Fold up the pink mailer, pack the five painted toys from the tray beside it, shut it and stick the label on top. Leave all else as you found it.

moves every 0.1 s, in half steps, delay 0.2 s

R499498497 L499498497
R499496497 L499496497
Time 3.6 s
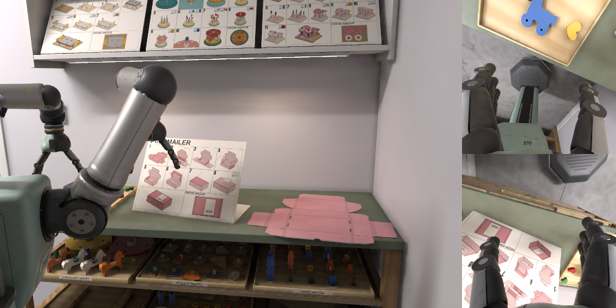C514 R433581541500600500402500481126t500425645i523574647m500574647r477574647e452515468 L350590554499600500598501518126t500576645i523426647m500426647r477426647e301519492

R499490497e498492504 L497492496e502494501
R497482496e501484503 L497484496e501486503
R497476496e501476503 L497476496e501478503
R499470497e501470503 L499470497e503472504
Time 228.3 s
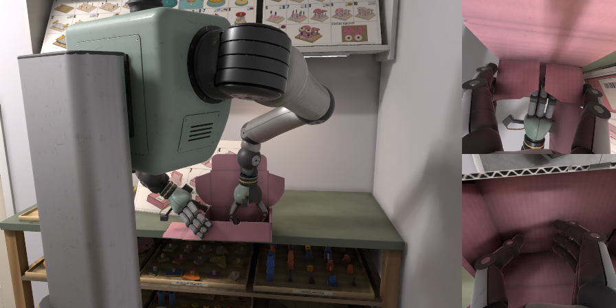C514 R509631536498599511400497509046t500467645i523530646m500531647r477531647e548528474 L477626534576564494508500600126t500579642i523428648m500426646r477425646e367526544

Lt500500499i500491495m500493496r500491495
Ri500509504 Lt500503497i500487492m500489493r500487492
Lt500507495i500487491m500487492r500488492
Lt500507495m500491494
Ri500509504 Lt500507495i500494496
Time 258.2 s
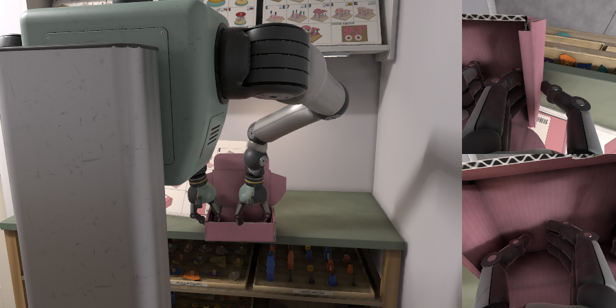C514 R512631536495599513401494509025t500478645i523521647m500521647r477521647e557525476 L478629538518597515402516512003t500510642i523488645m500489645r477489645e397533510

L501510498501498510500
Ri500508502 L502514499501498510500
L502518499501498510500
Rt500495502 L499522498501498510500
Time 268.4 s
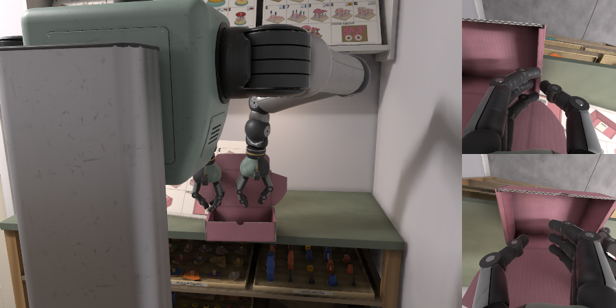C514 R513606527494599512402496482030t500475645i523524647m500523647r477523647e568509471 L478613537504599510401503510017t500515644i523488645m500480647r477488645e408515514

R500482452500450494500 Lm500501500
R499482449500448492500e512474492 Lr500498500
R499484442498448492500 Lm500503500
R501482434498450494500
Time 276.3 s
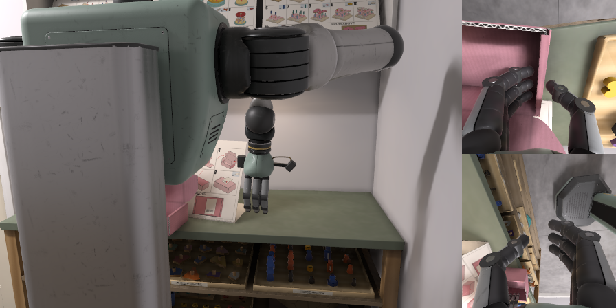C514 R514595486498600507477507403030t500475645i523523647m500523647r477523647e580496459 L403622565507599508406503534027t500524645i523479646m500479646r477479646e361513505

Lt500512500i500488500m500488500r500488500
Lt500513500i500488500m500488500r500488500
Lt500513500i500488500m500488500r500488500
Lt500513500i500488500m500488500r500488500
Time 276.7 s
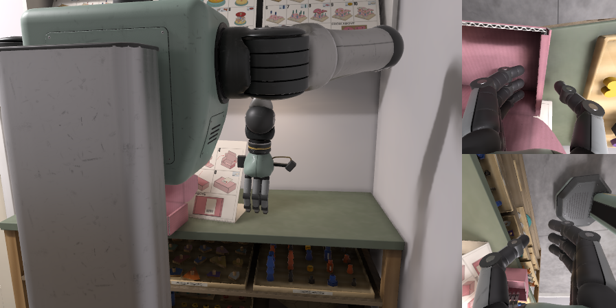C514 R514595486498600507477507403030t500475645i523523647m500523647r477523647e580496459 L403622565507599508406503534055t500538645i523465646m500465647r477465646e361513505

Lt500513500i500488500m500488500r500488500
Lt500513500i500488500m500488500r500488500
Lt500513500i500488500m500488500r500489500
Lt500512500i500488500m500489500r500489500
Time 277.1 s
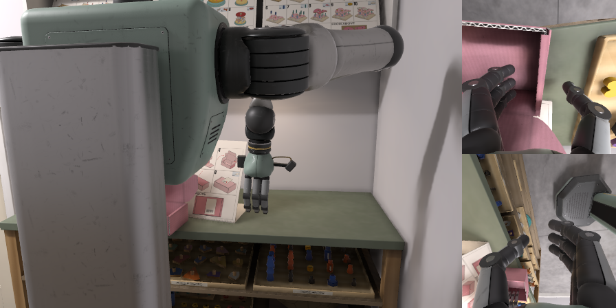C514 R514595486498600507477507403030t500475645i523523647m500523647r477523647e580496459 L403622565507599508406503534084t500552645i523451647m500450647r477450647e361513505

Lt500512500i500488500m500489500r500489500
Lt500509500i500490500m500491500r500490500
Lt500507500i500494500
Lt500503500
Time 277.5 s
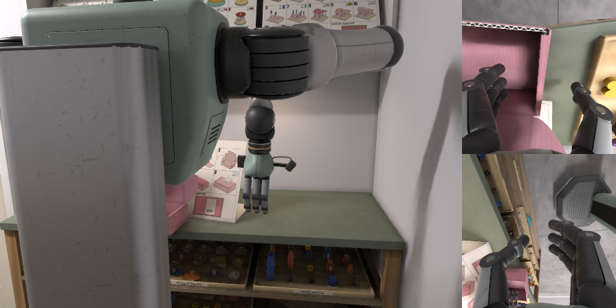C514 R514595486498600507477507403030t500475645i523523647m500523647r477523647e580496459 L403622565507599508406503534112t500566645i523436647m500436647r477436647e361513505

Lt500501500m500499500
hold
hold
hold
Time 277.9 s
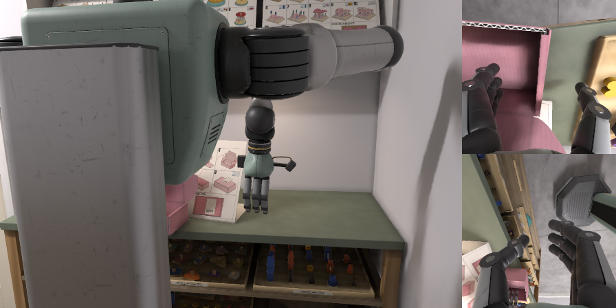C514 R514595486498600507477507403030t500475645i523523647m500523647r477523647e580496459 L403622565507599508406503534121t500570645i523432647m500432647r477432647e361513505

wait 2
L501478498
L499446496e491470496
L486422495502500499500e477456492
Re497500503 L470418496e469456484
L452422500504500499500
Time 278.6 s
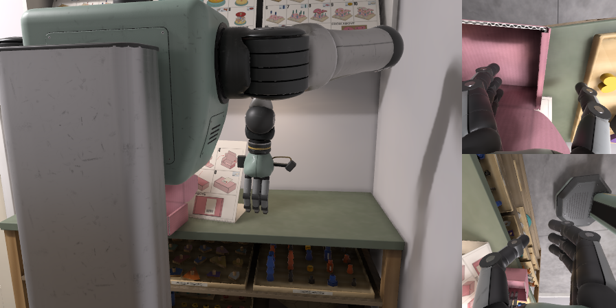C514 R514595486498600507477507403030t500475645i523523647m500523647r477523647e580496459 L402615565507599509406503534121t500570645i523432647m500432647r477432647e357507504

L439424504506500500500
L430430509506498500500
L425442514504494501500
L419456522502490501500
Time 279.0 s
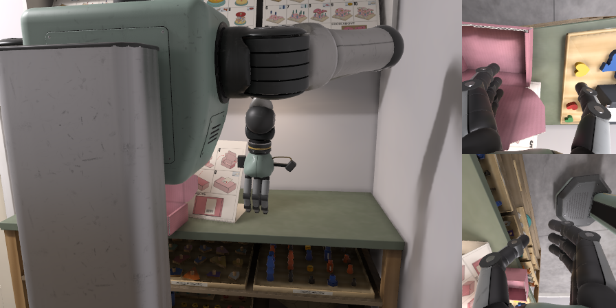C514 R514595486498600507477507403030t500475645i523523647m500523647r477523647e580496459 L389596566507599513406502534121t500570645i523432647m500432647r477432647e346499497

L417466529502488501500
L413470532502486501500
L414472534501486502500e507486504
L411472532501486502500
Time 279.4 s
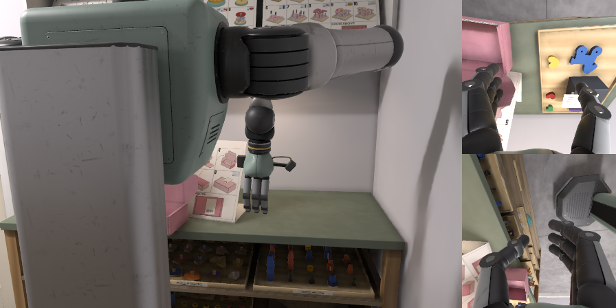C514 R514595486498600507477507403030t500475645i523523647m500523647r477523647e580496459 L373589571506599515404501527121t500570645i523432647m500432647r477432647e342497493

L412470534503486503500
L434478524503488503500
L472490510
L496496499
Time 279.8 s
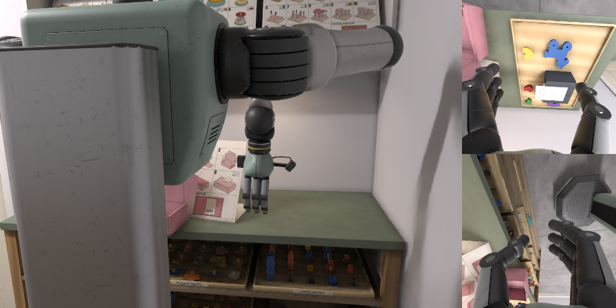C514 R514595486498600507477507403030t500475645i523523647m500523647r477523647e580496459 L353583579503599517401500517121t500570645i523432647m500432647r477432647e344496495

hold
L503496497500500500500
hold
hold
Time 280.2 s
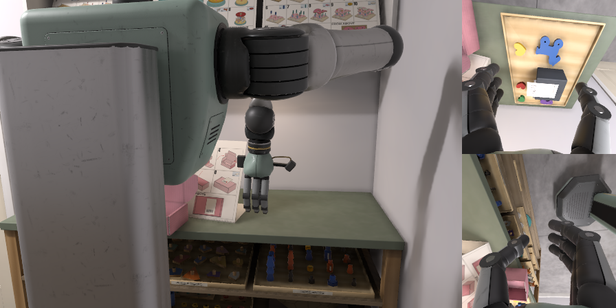C514 R514595486498600507477507403030t500475645i523523647m500523647r477523647e580496459 L351583580503599517401500515121t500570645i523432647m500432647r477432647e345496495

L512510497499524504500t500496500i500503500m500503500r500503500
L522520496498546509500t500493500i500506500m500507500r500507500
L526524497498554509500t500490500i500509500m500509500r500509500
L524524496498554509500t500490500i500510500m500510500r500510500
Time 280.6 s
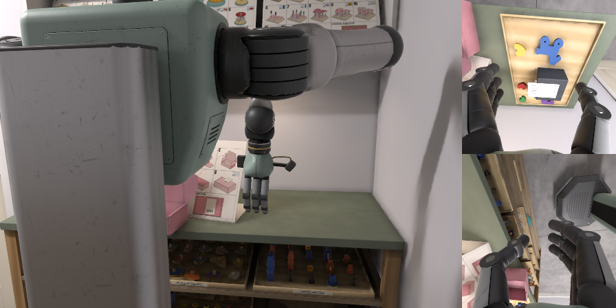C514 R514595486498600507477507403030t500475645i523523647m500523647r477523647e580496459 L352585580502599516404498528117t500568645i523433647m500434647r477434647e346496496

L524524496498556509500t500492500i500511500m500510500r500511500
L524524496498556509500t500494500i500511500m500511500r500511500
L524524498500554508500t500495500i500511500m500511500r500511500
L524524496500554508500t500494500i500511500m500511500r500511500
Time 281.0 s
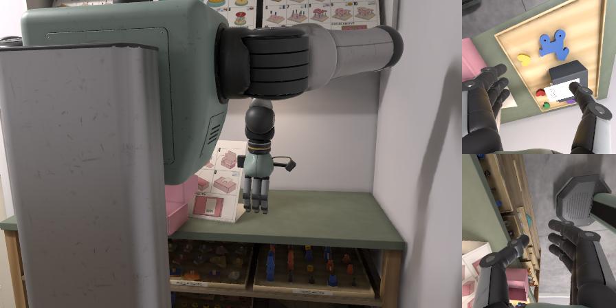C514 R514595486498600507477507403030t500475645i523523647m500523647r477523647e580496459 L357591580502599513424493564094t500558646i523446647m500446647r477446647e350497499

L524524496498554509500t500493499i500510500m500510500r500510500e519520516
L524524498498554509500t500491499i500504500m500504500r500505500e521522517
L524524498498556509500t500491500i500504500m500504500r500503500e528514517
L524522498499556511500t500494500i500500499m500500499r500501500e525516516
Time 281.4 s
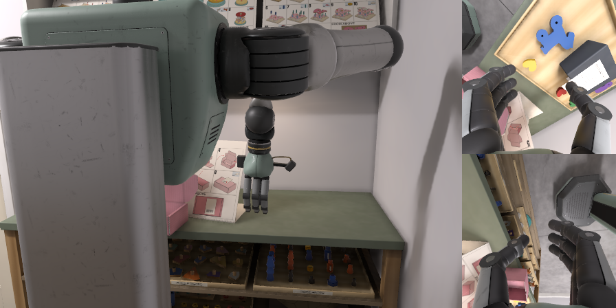C514 R514595486498600508477507403030t500475645i523523647m500523647r477523647e580496459 L362597580501599512457490590075t500551645i523458647m500458647r477459647e353500501

L524524496499554511500t500495500i500505499m500505499r500505499
L519522495498548509500t500501500i500501500m500501500r500501500
L515512496499532504500t500499500
Li500500501r500499500
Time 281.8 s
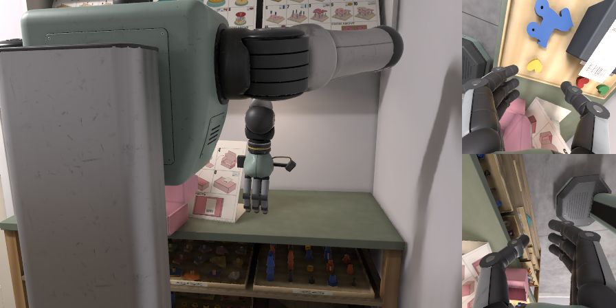C514 R514595486498600507477507403030t500475645i523523647m500523647r477523647e580496459 L368603580498599510502490599065t500544645i523462646m500462646r477462646e357502504

Lt500487499i500506500m500506500r500506500
Lt500499500i500501500m500500501r500499500
Lt500499500m500499500r500499500
Lt500502500i500497500r500497500
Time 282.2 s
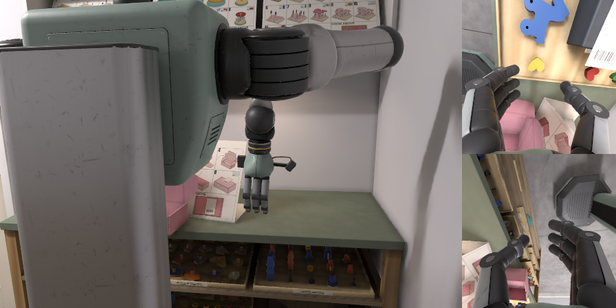C514 R514595486498600507477507403030t500475645i523523647m500523647r477523647e580496459 L369604580498599510507490599059t500540645i523463647m500463647r477464647e357502504

L503498495 B500501500
L502498493 B501502499
L502498493 B501503499
L504498493 B502504499
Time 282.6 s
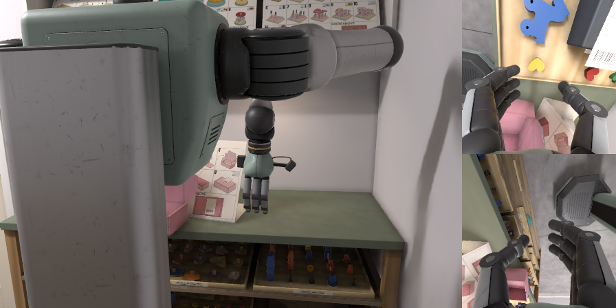C514 R514595486498600507477507403030t500475645i523523647m500523647r477523647e579496459 L369604580498599510507490599062t500541645i523461647m500461647r477461647e357502504

L504498491 B502504499
L505496488 B502505498
L506498486 B502506498
L506496486500498500500 B503507498
